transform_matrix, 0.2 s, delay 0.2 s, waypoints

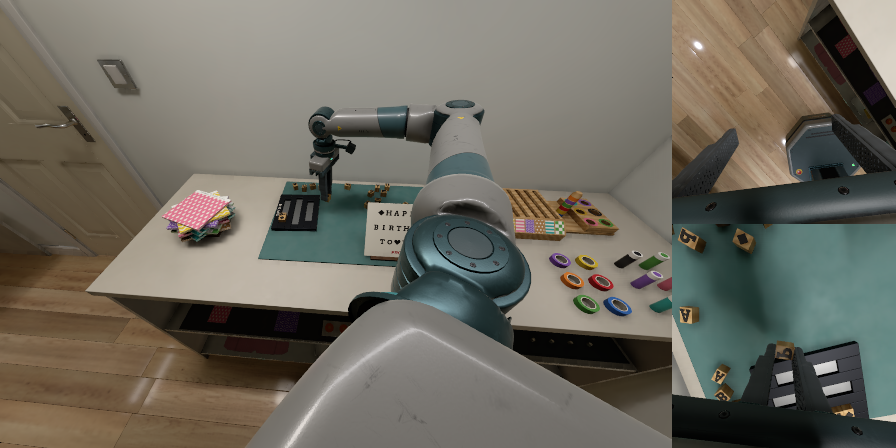R 502 -581 77, 0 0 -100, -19 98 0, 23. L 579 218 263, 0 0 -100, 0 -100 0, 128. Base. Head -55 46. Camera 101 -68 594, 40 -57 -72, -82 -57 0
right matrix: -0.983 -0.186 -0.003 0.502 -0.186 0.983 0.000 -0.581 0.002 0.001 -1.000 0.077; gripper: 0.023
left matrix: 1.000 0.001 -0.002 0.579 0.001 -1.000 0.002 0.218 -0.002 -0.002 -1.000 0.263; gripper: 0.128
base: 0.000 0.000 0.000
head: -0.961 0.799

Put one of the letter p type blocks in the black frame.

right matrix: -0.783 0.622 0.001 0.583 0.622 0.783 -0.005 -0.495 -0.004 -0.003 -1.000 0.077; gripper: 0.017
left matrix: 1.000 0.001 -0.001 0.579 0.001 -1.000 0.000 0.219 -0.001 0.000 -1.000 0.263
